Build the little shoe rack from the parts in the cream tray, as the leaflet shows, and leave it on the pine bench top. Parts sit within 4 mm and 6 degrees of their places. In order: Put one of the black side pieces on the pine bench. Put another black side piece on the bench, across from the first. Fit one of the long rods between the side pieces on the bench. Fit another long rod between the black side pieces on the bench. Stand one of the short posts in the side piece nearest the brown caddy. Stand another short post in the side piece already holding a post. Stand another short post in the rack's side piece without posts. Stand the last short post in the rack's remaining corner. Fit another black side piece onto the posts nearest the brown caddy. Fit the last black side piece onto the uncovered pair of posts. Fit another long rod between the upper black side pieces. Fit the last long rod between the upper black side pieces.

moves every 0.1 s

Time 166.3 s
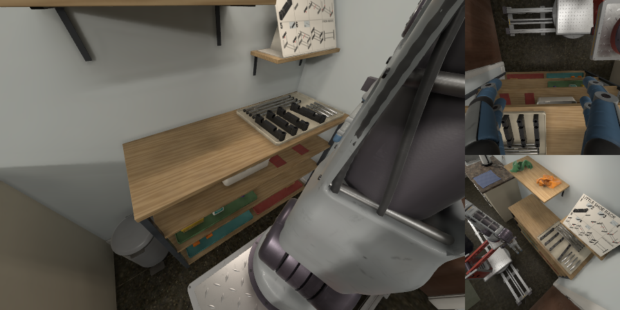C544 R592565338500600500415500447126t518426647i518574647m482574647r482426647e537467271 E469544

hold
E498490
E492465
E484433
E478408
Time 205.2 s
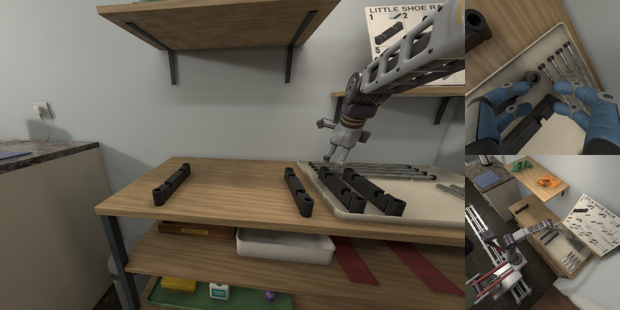C518 R590549378509590542562462569033t518475631i518524630m482524631r482476631e558484263 E507518

R531504502502482492500
R532504500502482492500
R532505500501482491500
R532505500502482491500
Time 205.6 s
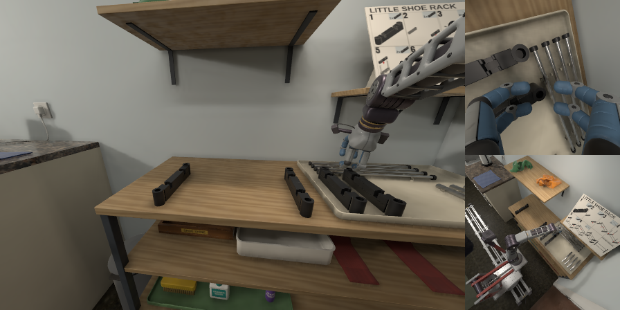C518 R603550379508588546538454580033t518475631i518524630m482524631r482476631e562484264 E507518

R533506501501482492500
R536508502501483493500
R540512505499487494500
R542514507497491496500
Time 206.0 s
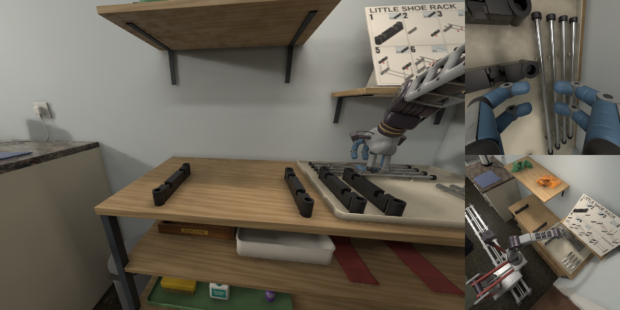C518 R617553380506587549514451586033t518475631i518524630m482524631r482476631e568487269 E507518

R539516508496496499500
R533515508496499500500
R527513507497500500500
R521511506497500500500
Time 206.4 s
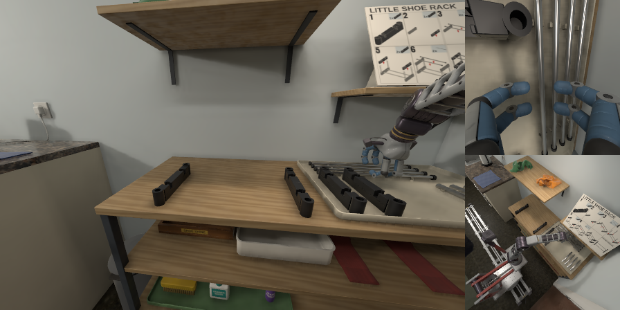C518 R631559383505590544510456589033t518475631i518524630m482524631r482476631e577492278 E507518

R512506503
R504502501
hold
R500500500
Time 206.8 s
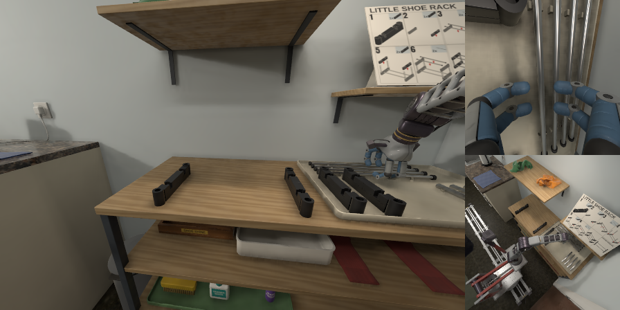C518 R634561384505590543510457590033t518475631i518524630m482524631r482476631e579494280 E507518

hold
R500503502499500500500t500504500i500497500m500497500r500503500
R500507504498500500500t500506500i500495500m500495500r500505500
R501512506496500500500m500495500r500505500
R501513505495500500500t500503500i500495500m500495500r500505500
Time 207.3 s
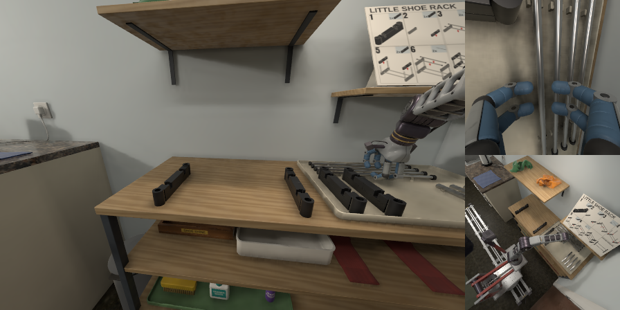C518 R634563385505591540510459591024t518480631i518520630m482520631r482479631e580495282 E507518

R500512504494500501500t500502500i500496500m500496500r500505500
R500509502495500501500t500502500m500497500
R500506502t500498500i500499500m500499500r500501500
R500505501499500500500t500501499i500496498m500495498r500504498
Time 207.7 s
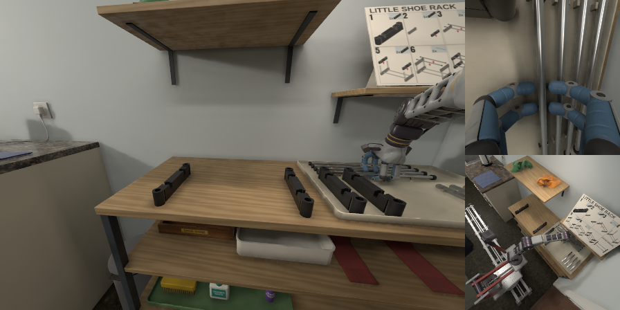C518 R634566386504594534511466593018t518482630i518517630m482517631r482484630e582498286 E507518

Rt500505498i500491496m500490496r500509496
Rt500508497i500488494m500487494r500512494
Rt500501502i500503502m500503502r500497502
Ri500504503m500503502r500498502
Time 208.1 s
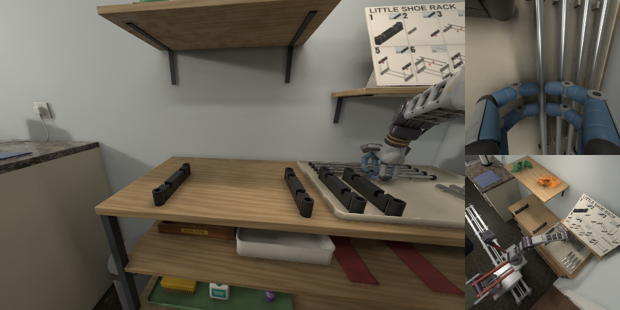C518 R634567386504594534511466593008t518487628i518511628m482511628r482488628e582498287 E507518

Rt500498502i500500502m500500501r500500501
Rt500501499i500495498m500495498r500503499
R500499499504500500500t500501499i500495498
R500495498508500499500t500502499i500495498m500495498r500505499
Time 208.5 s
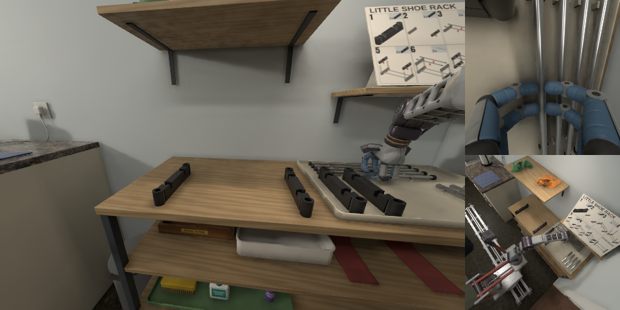C518 R634567386504594535511465593008t518487629i518511629m482511629r482488629e582498286 E507518

R500490497512500499500t500502500
R497484496515500498500t500503499i500496498m500495498r500506497
R486473496516500498500i500495498m500494498r500507497
R472464496516500498500t500504498i500494497m500493497r500508496
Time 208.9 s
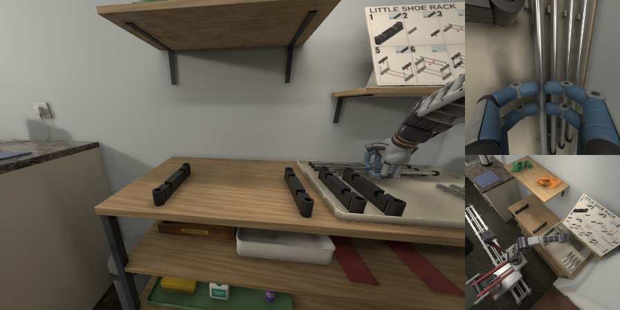C518 R632560386506585552510448585007t518487629i518510629m482511630r482488630e577492276 E507518

R458470496511500499500i500493496m500492496r500509495
R448484495504500499500i500492495m500491495r500510494
R443495496498500500500t500505497
R441498496497499501500r500511494
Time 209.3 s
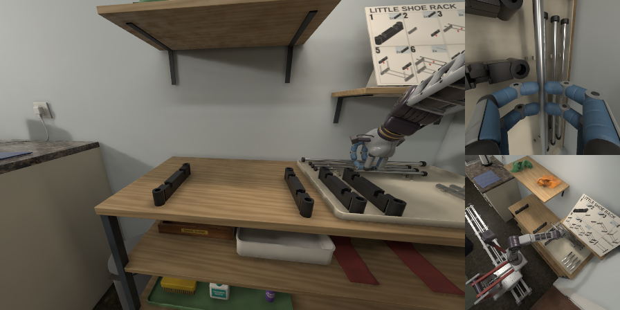C518 R613552384507580559509441580007t518488629i518510629m482510630r482488630e566485265 E507518

R442500496497499501500
R442499495497500501500
R442499495496500500500
R441499495496500501500
